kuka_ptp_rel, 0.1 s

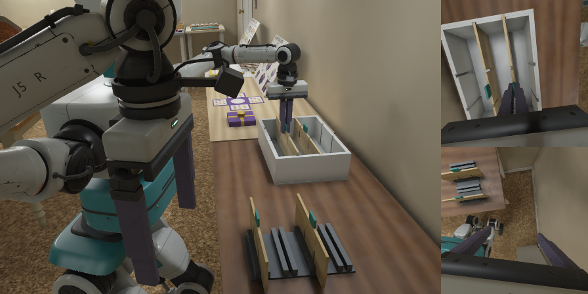R joints -5 113 42 109 126 -112 37, 307 -372 306, 0 0 -100, 0 -100 0, 128. L joints 109 76 -101 105 96 -96 -45, 411 415 111, 0 0 -100, -96 -29 0, 5. Torso joints 284. Base. Camera 460 -678 592, -23 86 -45, 97 23 -5

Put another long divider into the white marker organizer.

L: PTP_REL {A1 -0.54, A2 0.11, A3 -0.18, A4 0.12, A5 -0.32, A6 0.64, A7 -0.02}
L: GRIP(0.4)
